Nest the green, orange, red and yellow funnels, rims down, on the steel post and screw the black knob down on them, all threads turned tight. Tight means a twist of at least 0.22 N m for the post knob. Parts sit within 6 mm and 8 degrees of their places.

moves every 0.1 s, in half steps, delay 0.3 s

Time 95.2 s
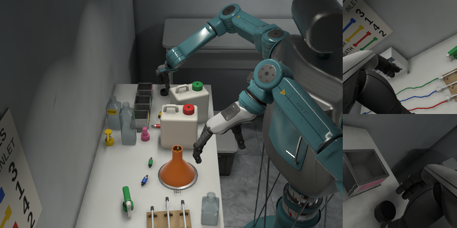C536 R493731626500600500462500593058t515510625i521583626m504583625e565647620 L529649422500600500596500530096t515512623i521394624m504394625e591625371

R499526498t500504500i500496500m500495500
R500518500t500504500i500495500m500495500
R500512500t500504500i500495500m500495500
Rt500504500i500494500m500495500
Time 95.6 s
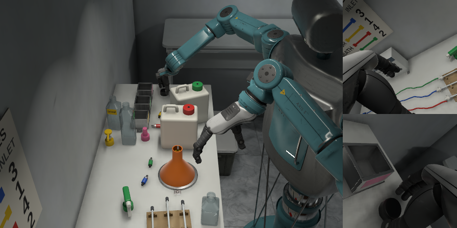C536 R493736626500600500463500593051t515514625i521580626m504579625e563648619 L529649422500600500596500530096t515512623i521394624m504394625e591625371

Rt500504500i500494500m500495500
Rt500505500i500493500m500495500
Rt499505500i500493500m500495500
R500496500502498499500t499500500i500498500m500494500
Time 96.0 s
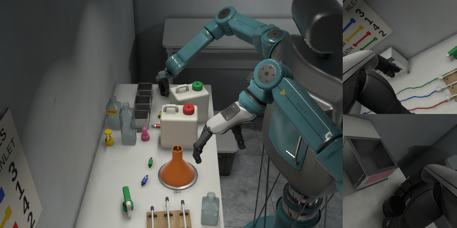C536 R493739626500600500463500593040t516518625i521574626m504573625e562649618 L529649422500600500596500530096t515512623i521394624m504394625e591625371

R500474500502492499500t500504499i500496499m500499499
R498446501500484500500t501512498i500493498m500498499
R499420498498474501500t502518496i500490497m501497498
R499402498499468498500t502518496i500489497m501495498e565486523 Le499500498
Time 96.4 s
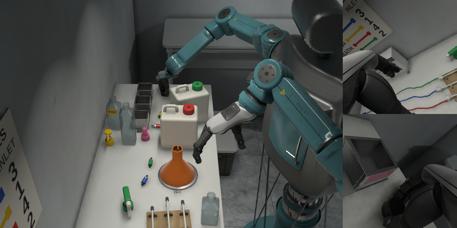C536 R493738626500600500462500593034t515520625i521569626m504568626e562649618 L529649422500600500596500530096t515512623i521394624m504394625e591625371

R500392496499466498500t501518496i499488497m500494498e562492520
R500394489500466500500t501517496m500494498e557496513
R501400482500464500500e547496509
R503406475500464500500e535498505
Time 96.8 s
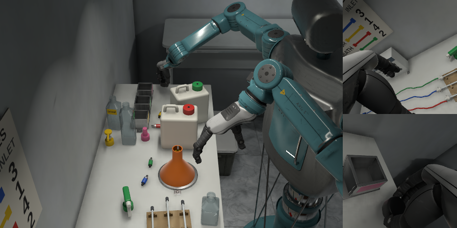C536 R493723626500600500447500585031t516522624i522568626m504568625e572646622 L529649422500600500596500530096t515512623i521394624m504394625e591625371

R503416464499462498500e528500504
R503430455499462498500
R504444446500462500500
R505454438500464500500
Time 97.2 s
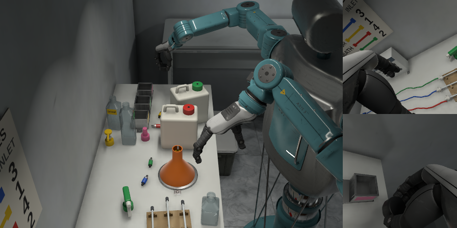C536 R493701623500600500427500568031t516522624i521568626m504568625e583645625 L529649422500600500596500530096t515512623i521394624m504394625e591625371

R507468426499464498500
R507480417497462499500
R508490408498464501500
R511496399500464500500
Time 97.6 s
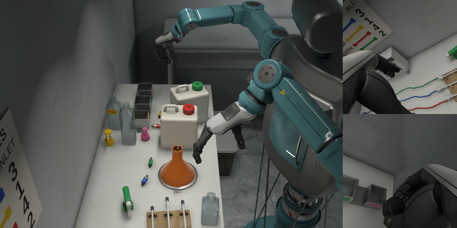C536 R494688612500600501411500546031t516522624i521568626m504568625e585645625 L529649422500600500596500530096t515512623i521394624m504394625e591625371

R511500394499464498500
R511504394499466498500
R510504392498466501500
R510502392498464501500
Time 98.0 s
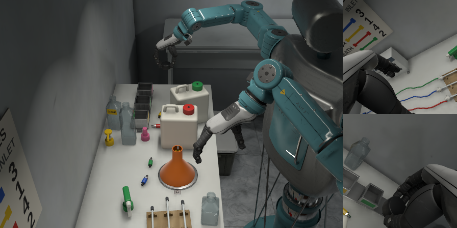C536 R496685592500600501402500520031t516522624i521568626m504568625e583644625 L529649422500600500596500530096t515512623i521394624m504394625e591625371

R510500392499464498500
R510502392499466498500
R510502392498466501500
R511502394498464501500
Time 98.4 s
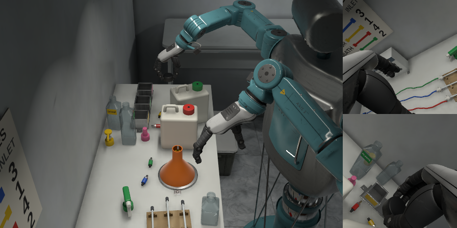C536 R498686569500600500400500494031t516522624i521568626m504568625e574643623 L529649422500600500596500530096t515512623i521394624m504394625e591625371

R513500393500464500500e427496463
R512502391499466498500e424490457
R510500392497466499500
R511502394498466501500
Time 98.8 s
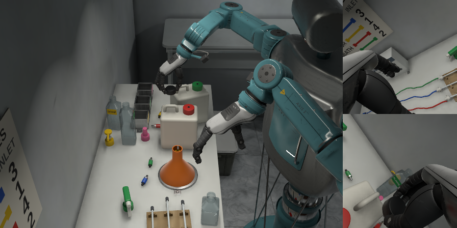C536 R500686546500600500405500469031t516522624i521568626m504568625e560643618 L529649422500600500596500530096t515512623i521394624m504394625e591625371

R511502394500470500500
R510502392500474500500
R510504392498474501500e435494420
R512506396498472501500e444492421
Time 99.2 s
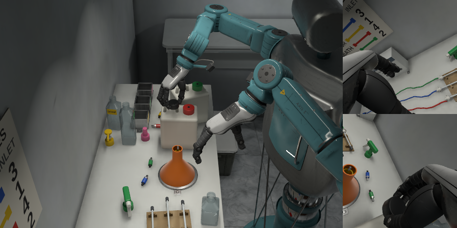C536 R503686523501600500416501446031t516522624i521568626m504568625e544641607 L529649422500600500596500530096t515512623i521394624m504394625e591625371

R510510414498468501500
R506516435500468500500
R503528464500478500500
R502538488
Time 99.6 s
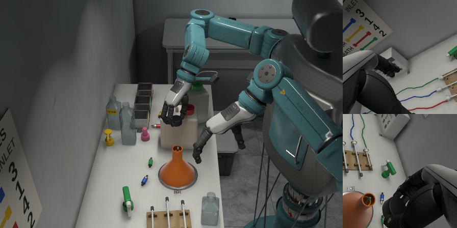C536 R505687501500600501428501430031t516522624i521568626m504568625e529640591 L529649422500600500596500530096t515512623i521394624m504394625e591625371

R502528499
R501510502
hold
hold
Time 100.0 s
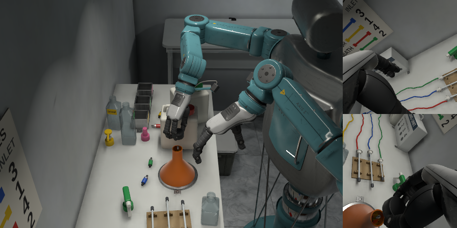C536 R506693492500600501440501420031t516522624i521568626m504568625e525643584 L529649422500600500596500530096t515512623i521394624m504394625e591625371

R498520501
R499538503
R501540502
R501530502
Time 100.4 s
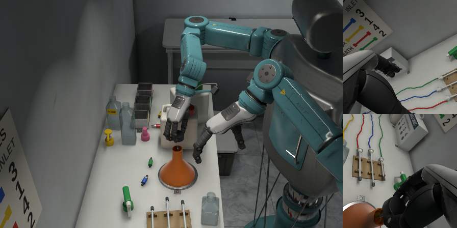C536 R506694492500600501440501420031t516522624i521568626m504568625e526644584 L529649422500600500596500530096t515512623i521394624m504394625e591625371

R500520500
R500514500
R500510500
R500508500
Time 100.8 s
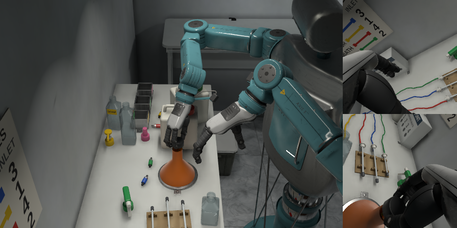C536 R506702492500600501440501420031t516522624i521568626m504568625e526648584 L529649422500600500596500530096t515512623i521394624m504394625e591625371

R500506500
hold
hold
hold
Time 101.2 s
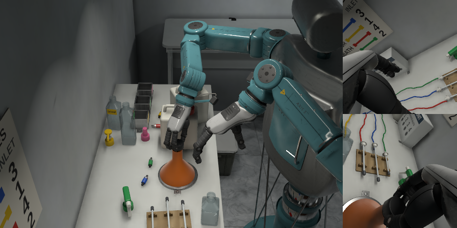C536 R506704492500600501440501420031t516522624i521568626m504568625e526649584 L529649422500600500596500530096t515512623i521394624m504394625e591625371

R500502500
R500506500500502500500
R500508500500506500500
R501506502500512500500
R501504502500522500500
R502504504499538498500e493500488
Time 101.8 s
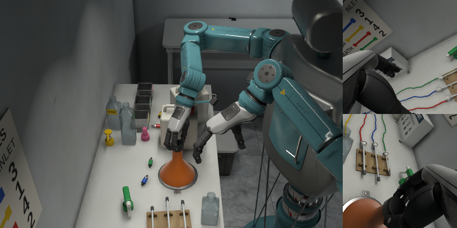C536 R506705492500600501440501420031t516522624i521568626m504568625e526650584 L529649422500600500596500530096t515512623i521394624m504394625e591625371

R502504504501568497500
R501504502502596499500
R501504502503610501500
R503504501502612499500e475520396
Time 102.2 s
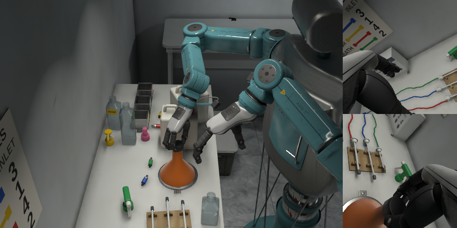C536 R506705492500600500428500431031t515522624i521568626m504568625e525650583 L529649422500600500596500530096t515512623i521394624m504394625e591625371

R503504501502612499500e478494392
R504504500502612499500e483464390
R504504500504612498500e490448396
R504504500504610498500e498444406
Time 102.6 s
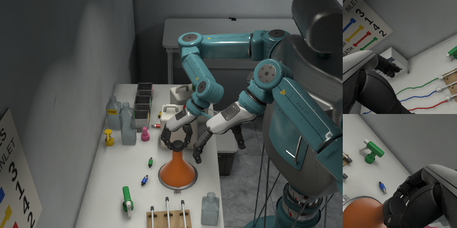C536 R505705492501600499400501498031t515522624i521569626m504568625e520654566 L529649422500600500596500530096t515512623i521394624m504394625e591625371

R504504500502596499500e504450425
R506504500502576499500e507462443
R506502498500544500500
R506502498500516500500
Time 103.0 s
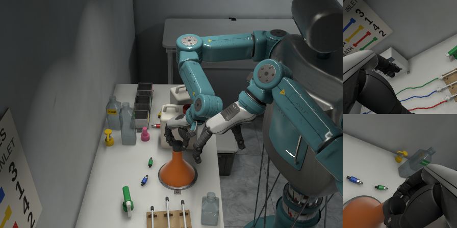C536 R505705493501600500430501571031t515523624i521569626m504568625e517645545 L529649422500600500596500530096t515512623i521394624m504394625e591625371

hold
hold
R504504498499498498500t501512498i499490498m500495499e501488497
R504504498499496498500t500504499i500496499m500498499e502480495
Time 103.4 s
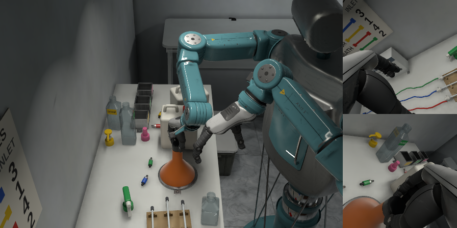C536 R505705493500600500459499591031t516523624i521569626m504568625e518640538 L529649422500600500596500530096t515512623i521394624m504394625e591625371

R504504498499486498500t500499500i500501500m500501500e501488502
R504504498499472498500t500499500i500501500m500501500
R502504499499438498500t499498500i500501500m500502500
R502502499499406498500t499497500i500501500m500502500e498472548
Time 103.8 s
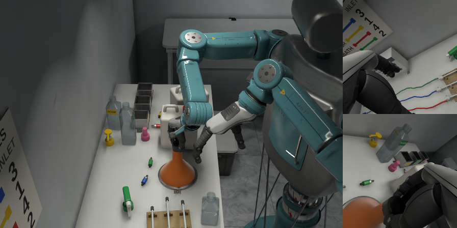C536 R505705493500600500458500591031t516522624i521569626m504569625e518637538 L529649422500600500596500530096t515512623i521394624m504394625e591625371

R502500499500392500500t499494500i500506500m500506500
R500500500498390501500t499496500i500507499m500506500
R500500500497390499500t499498500i500504499e507480592
R500500500499388498500
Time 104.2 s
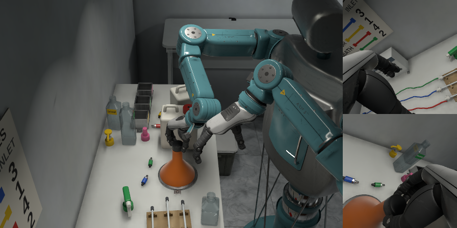C536 R506706492501600500424500565036t516520624i521572626m504571625e518634543 L529649422500600500596500530096t515512623i521394624m504394625e591625371

R500500500500388500500i500499500e520486602
R499500503497390499500
R499498503497396499500
R499500503499402498500e522480549 Le502500499
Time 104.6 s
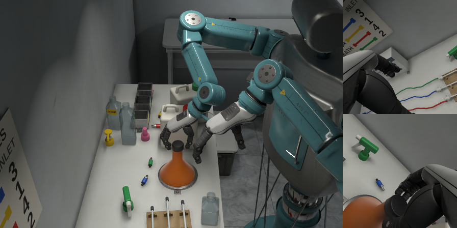C536 R506706492501600501401501490046t515516624i521578625m504577625e519630562 L529649422500600500596500530096t515512623i521394624m504394625e591625371

R497500499499416498500
R495498498497436499500
R496496500497448499500
R496498502498452501500e500500500
